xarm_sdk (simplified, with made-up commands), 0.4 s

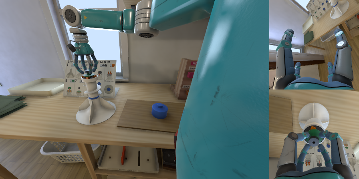R 575 -325 258, 0 0 -100, 98 -17 0, 40, tips 0 -26 123, 27 0 123, 0 27 123, -27 0 123. L 383 254 457, 70 -53 -48, -66 -74 -15, 126, tips 0 73 123, 73 0 123, 0 -73 123, -73 0 123. Base. Head -57 26. Camera 127 -77 369, 50 -75 -43, -83 -55 0
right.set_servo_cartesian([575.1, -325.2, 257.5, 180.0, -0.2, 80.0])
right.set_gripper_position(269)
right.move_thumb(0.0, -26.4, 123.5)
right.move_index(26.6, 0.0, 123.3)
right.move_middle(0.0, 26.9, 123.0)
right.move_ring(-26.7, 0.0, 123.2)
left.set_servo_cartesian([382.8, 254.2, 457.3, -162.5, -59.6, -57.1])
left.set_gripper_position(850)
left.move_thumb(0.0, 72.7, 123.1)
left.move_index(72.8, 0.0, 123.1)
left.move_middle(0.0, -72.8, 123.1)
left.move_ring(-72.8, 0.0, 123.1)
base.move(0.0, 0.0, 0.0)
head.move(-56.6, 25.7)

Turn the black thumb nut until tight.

right.set_servo_cartesian([574.1, -325.0, 257.8, 180.1, -0.2, 89.8])
right.set_gripper_position(66)
right.move_thumb(0.0, -16.4, 123.6)
right.move_index(17.8, 0.0, 123.5)
right.move_middle(0.0, 18.8, 122.5)
right.move_ring(-17.8, 0.0, 123.5)
left.set_servo_cartesian([382.6, 254.1, 457.3, -162.5, -59.6, -57.2])
